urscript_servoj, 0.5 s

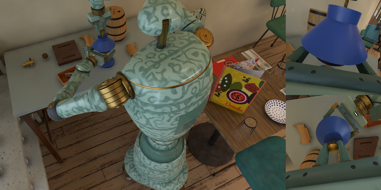R joints 128 0 -112 68 -87 99 -144, 532 19 1057, 0 0 -100, 12 99 0, 25. L joints 55 42 -69 104 -42 11 -88, 530 17 938, 40 -91 -7, -91 -41 0, 110. Torso joints 276. Base. Camera -384 491 1850, 45 -38 -81, -63 -78 2
servoj([2.2259, 0.0055, -1.9593, 1.1849, -1.5127, 1.7269, -2.5071]) # right
rq_move(197) # right
servoj([0.9615, 0.7399, -1.2021, 1.8138, -0.7275, 0.1966, -1.5379]) # left
rq_move(0) # left
set_torso([0.276])
set_base([0.000, 0.000, 0.0000])

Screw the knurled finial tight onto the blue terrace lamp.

servoj([2.2189, 0.0066, -1.9606, 1.1878, -1.5151, 1.7190, -2.5020]) # right
rq_move(254) # right
servoj([0.9623, 0.7398, -1.2011, 1.8101, -0.7277, 0.1993, -1.5388]) # left
set_base([0.000, 0.000, 0.0001])
